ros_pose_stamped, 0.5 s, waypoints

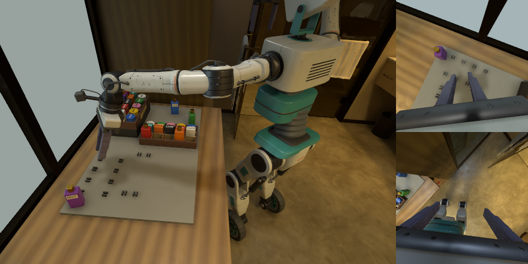R 362 -87 442, 0 0 -100, 0 -100 0, 128. L 148 840 146, 3 34 -94, 100 -8 0, 34. Base. Camera -470 880 664, 64 -47 -61, -55 -83 6
right_pose: {position: {x: 0.3622, y: -0.0871, z: 0.4420}, orientation: {x: -1.000, y: 0.000, z: 0.000, w: 0.001}}
right_gripper: {position: 0.1280}
left_pose: {position: {x: 0.1475, y: 0.8401, z: 0.1456}, orientation: {x: -0.722, y: -0.669, z: -0.129, w: 0.118}}
left_gripper: {position: 0.0342}
base: {forward: 0.0000, left: 0.0000, turn_left: 0.000}

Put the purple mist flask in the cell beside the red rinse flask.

right_pose: {position: {x: 0.3623, y: -0.0870, z: 0.4419}, orientation: {x: -1.000, y: 0.000, z: 0.000, w: 0.000}}
left_pose: {position: {x: 0.0843, y: 0.9444, z: 0.1415}, orientation: {x: -0.613, y: -0.745, z: -0.170, w: 0.202}}
left_gripper: {position: 0.0372}
